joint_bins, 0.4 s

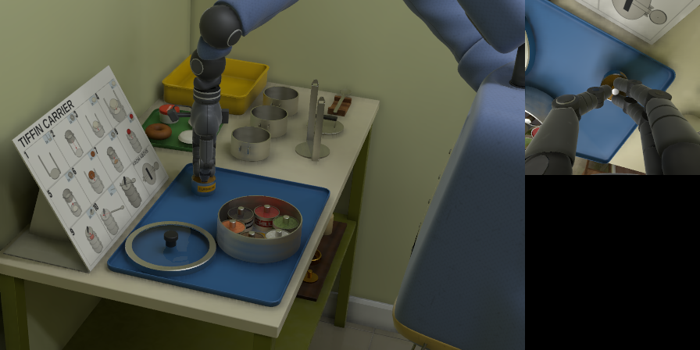R joints 121 23 -124 108 -62 20 -134, 730 -78 62, 0 0 -100, 59 -81 0, 0, tips 0 -12 176, 15 11 178, -15 9 178. Torso joints 556. Camera -228 1413 1011, 42 -77 -47, -86 -50 6

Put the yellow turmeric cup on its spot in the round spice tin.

136 129 132 128 123 136 127 0 128 132 128 128 129 128 128 128 127 128
